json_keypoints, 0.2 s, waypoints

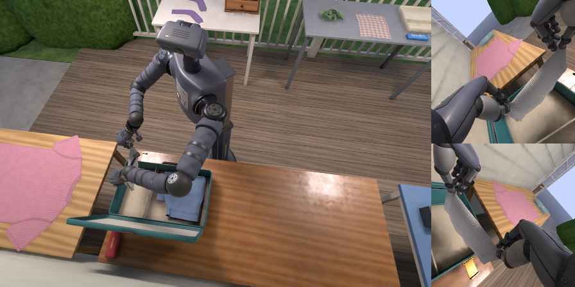R 485 -48 282, 3 0 -100, 99 -10 3, 0, tips 15 34 124, 21 48 125, 2 46 125, -13 47 122, -28 49 109. L 571 125 282, 2 -2 -100, -73 69 -3, 0, tips 16 -37 125, 22 -51 126, 8 -50 126, -13 -47 122, -28 -49 109. Base. Camera 339 693 1392, -24 -40 -88, -86 51 0
{"right": {"points": [480.8, -47.8, 402.2, 474.6, -47.1, 281.9, 494.5, -49.1, 282.5], "thumb": [14.7, 33.9, 123.7], "index": [21.2, 47.6, 124.8], "middle": [2.5, 46.2, 124.7], "ring": [-12.5, 47.0, 121.9], "little": [-28.0, 48.9, 109.2]}, "left": {"points": [568.6, 127.6, 402.0, 564.2, 132.1, 281.7, 578.7, 118.4, 282.4], "thumb": [15.7, -37.2, 124.6], "index": [21.8, -51.5, 126.0], "middle": [7.6, -50.2, 125.7], "ring": [-12.8, -46.9, 121.9], "little": [-27.6, -48.8, 109.3]}, "base": [0.0, 0.0, 0.000]}

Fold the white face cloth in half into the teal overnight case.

{"right": {"points": [480.1, -47.1, 402.7, 473.9, -46.6, 282.4, 493.8, -48.6, 283.1], "thumb": [19.9, 67.4, 107.6], "index": [18.2, 28.1, 114.7], "middle": [5.2, 36.9, 120.1], "ring": [-12.5, 47.3, 121.9], "little": [-27.7, 49.7, 109.1]}, "left": {"points": [568.2, 128.2, 402.7, 563.9, 132.7, 282.4, 578.7, 118.7, 283.1], "thumb": [19.7, -73.6, 105.2], "index": [18.0, -28.2, 114.7], "middle": [5.2, -38.9, 119.5], "ring": [-12.8, -47.3, 121.9], "little": [-27.1, -49.5, 109.2]}, "base": [5.2, -0.1, -0.041]}
